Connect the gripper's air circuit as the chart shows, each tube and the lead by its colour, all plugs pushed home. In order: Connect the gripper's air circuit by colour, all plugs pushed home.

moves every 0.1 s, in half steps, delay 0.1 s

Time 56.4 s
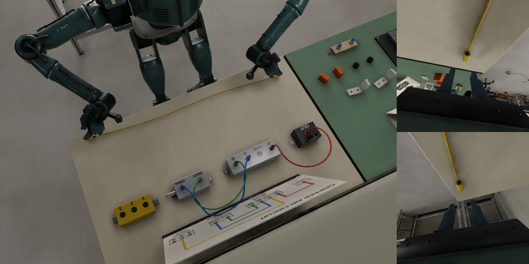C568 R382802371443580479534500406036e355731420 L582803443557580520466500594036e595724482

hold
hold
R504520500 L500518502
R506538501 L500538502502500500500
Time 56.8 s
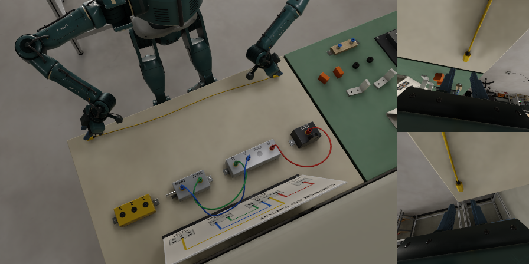C568 R383802371443580479534500406036e355731420 L582803443556580520466500594036e595724482

R508544501 L500544502
R506542501500500498500 L498542502
R504534500 L498534502
R500524500 L500524500
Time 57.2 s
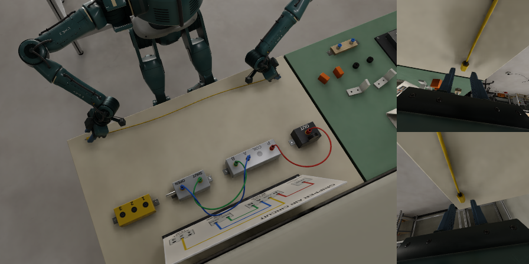C568 R384811371444580479534500406036e358732416 L582811444556580521466499594036e594728479

R500516500 L500516500
R500512500 L500510500
hold
hold
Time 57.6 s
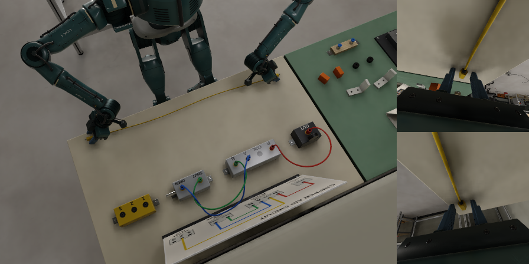C568 R384815371444580479534500406036e359733414 L582815444557580521466500594036e594730478

R500500500500500500464 L500504500500500500464
hold
hold
hold
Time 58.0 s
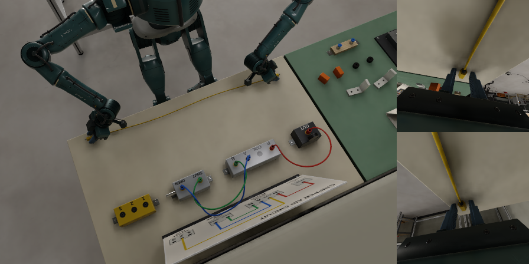C568 R384815371444580479534500406023e360733414 L582815444557580521466499594027e594730478

hold
hold
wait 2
R502484498500502498500 L502488494496498502500
R504466494499504494500 L501470490494496503500
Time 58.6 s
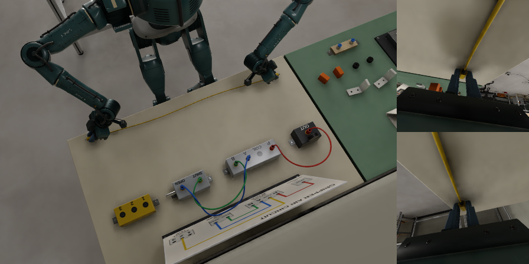C568 R384815371444580479534500406016e359733414 L582815444557580521466499594016e594730478

R509446491497506490500 L497446488489494507500e506468521
R511432485497508484500 L494428481485490509500
R518418475496512478500 L491416469481486512500
R523412468494516473500 L487410459479484516500
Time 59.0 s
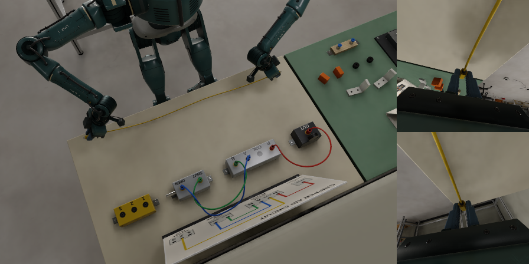C568 R386804369450584480530495405016e356730419 L581804441552584517461505592016e595724483

R527418460494518471500 L486414449475482516500
R530426454494518471500 L487424443475480516500
R534436453493516469500 L485436441474480518500
R536446451493516469500 L483444436472482518500e496478500
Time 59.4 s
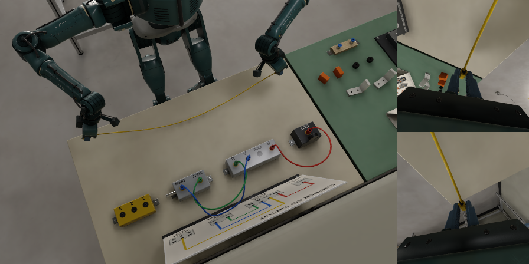C568 R391786360466592482515486402016e355728420 L578786430539592508448516584016e596718487

R536454449493518469500 L481454436472482518500
R539458447493518469500 L482458432472480518500
R539464447493518469500 L482464430472480518500
R539468445491518469500 L480466430470482518500
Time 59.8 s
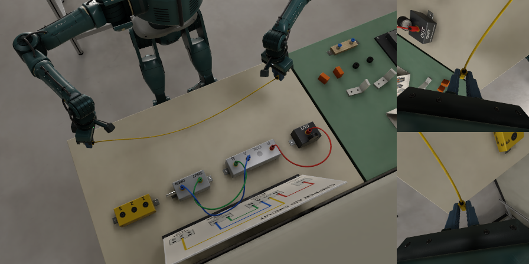C568 R399775349486597480498479402016e358725416 L574775416526596493433523571016e595715486

R541472443491518469500 L480472428472482518500
R541474441493516469500 L480474426472480518500
R543478439493516469500e524488478 L480478424473480516500
R543482439493518469500e524490480 L478480422473482516500
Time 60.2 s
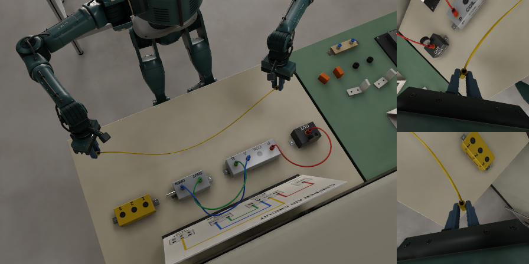C568 R408768336506597474480476405016e363723411 L569769400515596476420526555016e593715481

R543484437493518467500e526496476 L477486420472482518500e486502473
R546490436493516467500e528500476 L477488420470482518500
R548492434491518469500 L477490418470480518500
R548496434491518469500 L477496416472480518500
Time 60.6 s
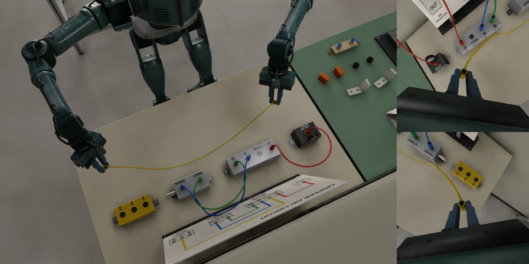C568 R418765322525591468462478410016e369722406 L564765382508591459410525537016e590716474

R548502434493518469500 L477502416472482518500
R546506436493518469500 L477504418471482516500
R543512439493518469500 L478510422471480516500
R541522443493516469500 L480518426472480518500
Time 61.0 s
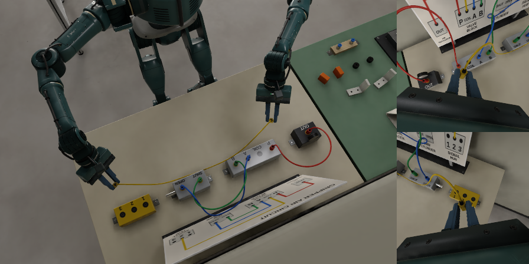C568 R428765308540582458446484418016e377725400 L559765364504581442403518519016e586720466

R536538449493518469500 L483534434472480518500
R530556458493518469500 L486552447473482516500e486540479
R516578475492514473500e504548500 L492574471475486512500
R503594492494512479500e493550507 L499588492481488510500
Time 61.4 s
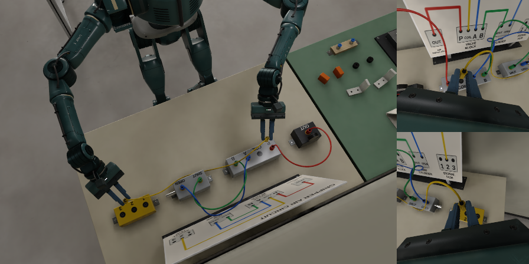C568 R436773296551568448433494426016e384733396 L555772350503568427400507501016e581728459

R498588502495508486500e493544507 L500582502487492507500
R498572502499504492500e504540502 L500568502494494503500
R498546500 L500546502496498502500
R500528502 L500528502
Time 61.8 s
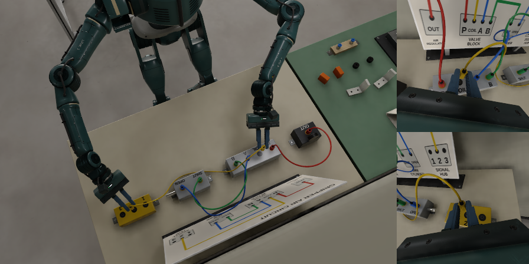C568 R436791295555560442428500431016e384743397 L555789348505561421400501494016e581739460

R500514502 L502514502
R502506500500500500500 L500506500
R502502500
hold
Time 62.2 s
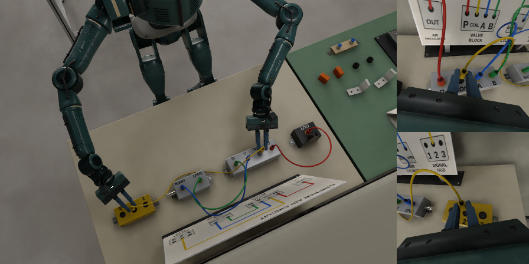C568 R436795295555560442428500431016e384745397 L555793349505560420400500494016e581742460

hold
R496508502 L498508500
R496516502 L496516500
R496522500 L498520500
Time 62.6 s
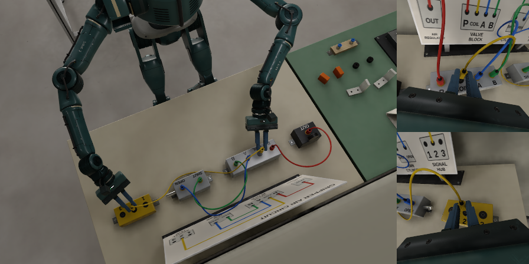C568 R435796296555561442428500431016e384745397 L554794349505560420400500494016e581742460

R500522500 L500522500
R500520500 L502520500
R500518500 L500516500
R500518500 L500518500
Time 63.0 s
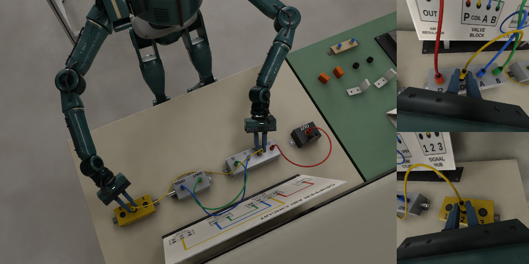C568 R435800296555561442428500431016e385748397 L554798349505560420400500494016e580745459

R500522500 L498522500
R500522500500500500500 L498520502
hold
hold
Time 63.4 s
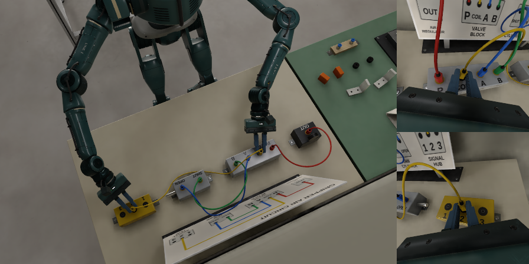C568 R435801296556559441427500431016e386750397 L554800349505558419400500494016e580747460

L498516500
hold
L498518500
R500524500 L500524500
R500530500 L500530500
R500536502 L500534500
R500540500 L500538500
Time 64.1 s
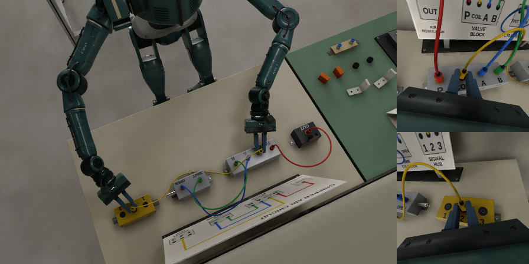C568 R435802296556558441427500431016e386751397 L554800349505558419400500494016e579748460

L500532500
L500530500
R500520502 L500520500
R498510502 L500508500
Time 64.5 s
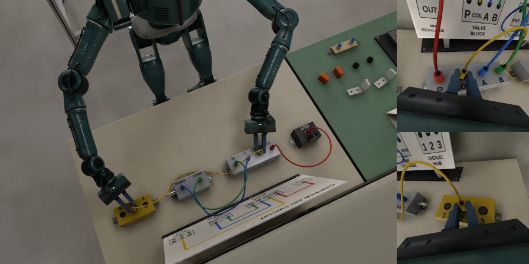C568 R435803296556558440427499431016e387752397 L555801348505558418400500494016e579749460

R498508502 L500506500
hold
hold
R498508502504500502520 L500506500502498500520
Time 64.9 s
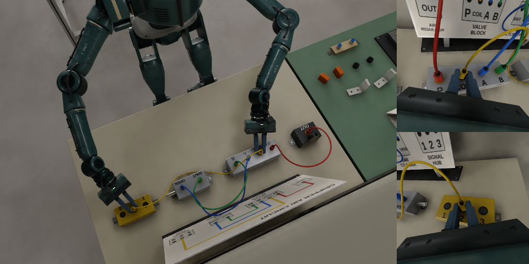C568 R435803296555559441428500431016e386751397 L555801348505559420400500494016e579748460

hold
L500504500502500500500
R500500500500500500500
hold
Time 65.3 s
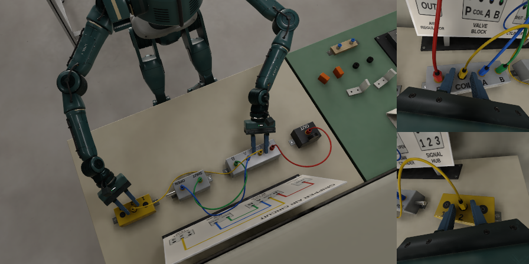C568 R435804296555560442427500431036e386751397 L554802348505560420400500494036e579748459

R502500500
R496492506 L499494508
R485482515 L498482522
R472466528 L499466540e530476529
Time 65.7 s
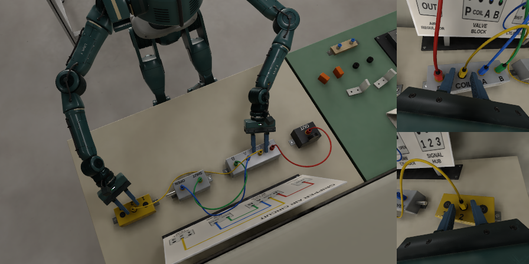C568 R434803297555560442427500431036e385750398 L554801350505560420400500494036e580748460

R461452539 L495452554
R458436543e431450536 L495438558
R460422541 L497422558
R467410535 L498410548
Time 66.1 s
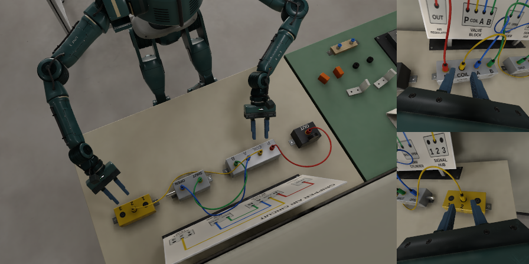C568 R426791305555560442427500431036e372742404 L554789361505560420400500494036e587742468

R474404528 L497404536e520448528
R483412517 L496412524e514450519
R489426509e491488507 L499426516e507460515
R496448506e492486505 L499450508
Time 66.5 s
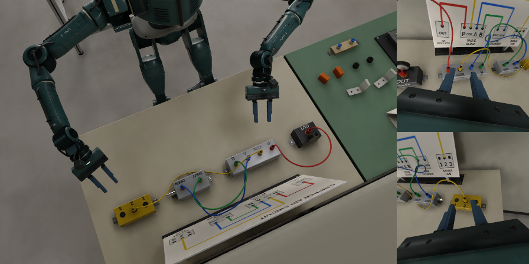C568 R421771310555560442427500431036e363734411 L553769369505560420400500494036e592732475

R498478502 L500476502
hold
hold
hold
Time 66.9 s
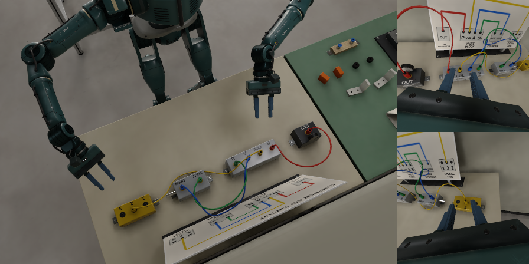C568 R420767311555560442427500431036e362732412 L553765369505560420400500494036e593728476

hold
hold
hold
hold
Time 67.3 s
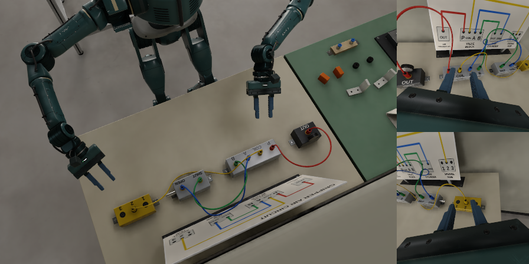C568 R420767311555560442427500431036e362732412 L553765369505560420400500494036e593728476

hold
hold
hold
hold
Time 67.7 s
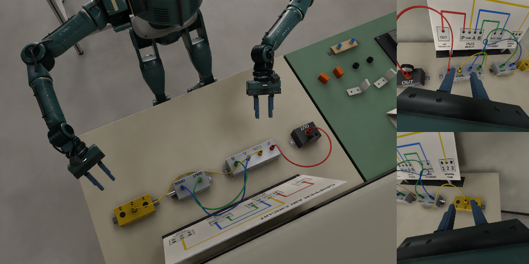C568 R420767311555560442427500431036e362732412 L553765369505560420400500494036e593728476

done
